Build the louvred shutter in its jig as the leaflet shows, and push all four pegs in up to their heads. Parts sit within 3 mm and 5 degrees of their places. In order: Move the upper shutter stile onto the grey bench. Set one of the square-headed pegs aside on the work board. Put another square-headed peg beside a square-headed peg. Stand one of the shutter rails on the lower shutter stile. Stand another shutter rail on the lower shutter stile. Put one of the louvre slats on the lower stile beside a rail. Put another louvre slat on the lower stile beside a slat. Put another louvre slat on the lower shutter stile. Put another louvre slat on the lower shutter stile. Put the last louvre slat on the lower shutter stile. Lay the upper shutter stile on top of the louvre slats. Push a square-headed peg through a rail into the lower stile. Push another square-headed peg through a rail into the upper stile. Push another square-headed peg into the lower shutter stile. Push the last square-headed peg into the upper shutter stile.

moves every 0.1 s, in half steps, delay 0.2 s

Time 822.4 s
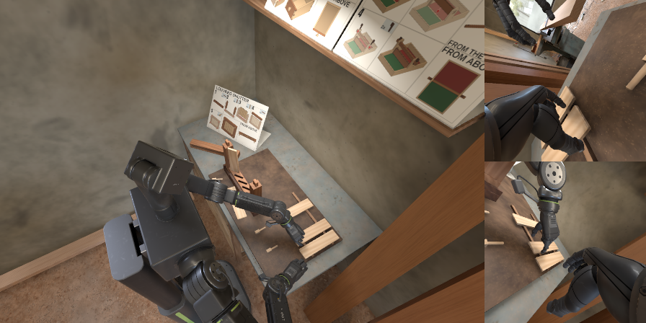C551 R547785329531594514559469575062t512502604i518576606m503576605r489577602l477575592e520711241 L556805372533593518453500588042t513498605i513424606m505463562r491466555l482467550e462750406

L513528511
L528512516
L521502513
L511496507500498500500
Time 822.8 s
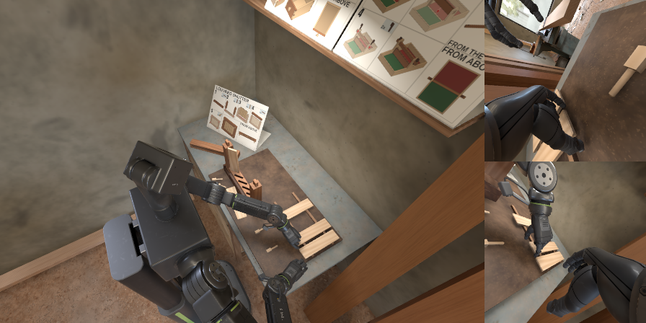C551 R547785329531594514559469575062t512502604i518576606m503576605r489577602l477575592e520711241 L553810371533593518453500588042t513498605i513424606m505463562r491466555l482467550e461751404

L499498503
hold
hold
Lt500499500i500502500
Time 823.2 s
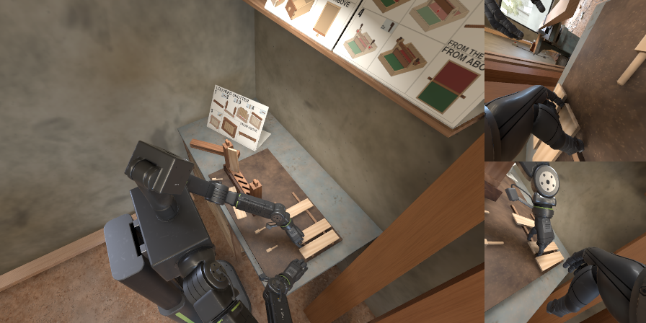C551 R547785329531594514559469575062t512502604i518576606m503576605r489577602l477575592e520711241 L557811373533593518452500588042t513498605i513424606m505463562r491466555l482467550e464749404

Lt500497500i500504500
hold
Lt500497500i499504500
Li499504500
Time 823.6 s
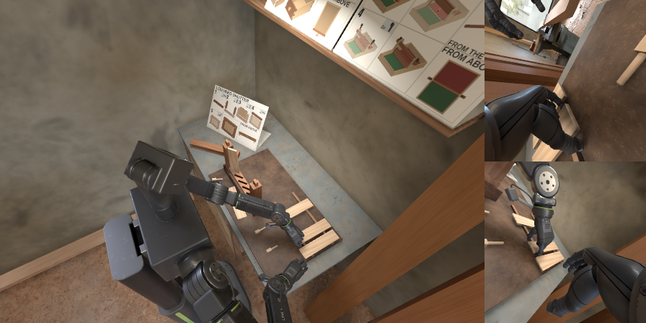C551 R547785329531594514559469575062t512502604i518576606m503576605r489577602l477575592e520711241 L557811373533593518452500588039t513496605i513427606m505463562r491466555l482467550e464749404

Lt500498500i500504500
Lt500498500i500504500
Lt500497500i500504500
Lt500500499i500501500
Lt501495500i501506500m500500499r500500499
